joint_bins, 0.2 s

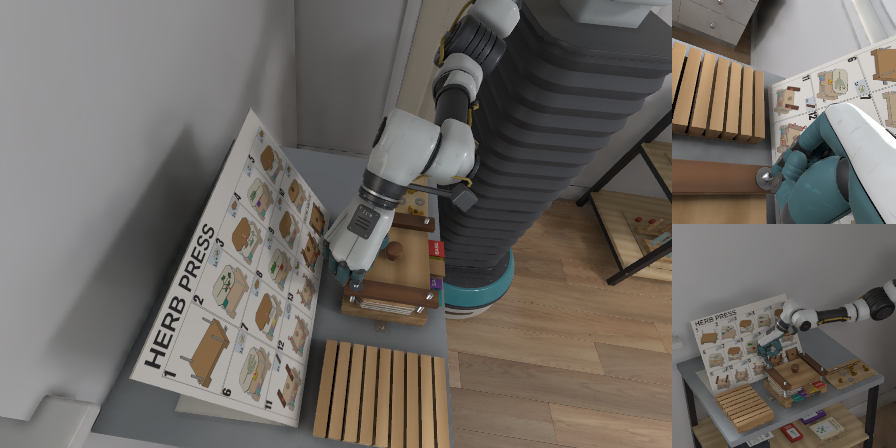R joints 33 27 59 13 -59 19, 572 -515 130, 1 3 -100, 86 -50 -1, 0, tips 24 46 81, 17 52 126, 6 43 77, -10 40 69, -23 38 63. Torso joints 460. Base. Camera 825 -575 608, -59 3 -80, -5 100 8

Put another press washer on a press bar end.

118 130 144 130 122 133 0 127 127 128 128 126 128 128 128 128 128 128 127 128 128 127 128 128 128 128
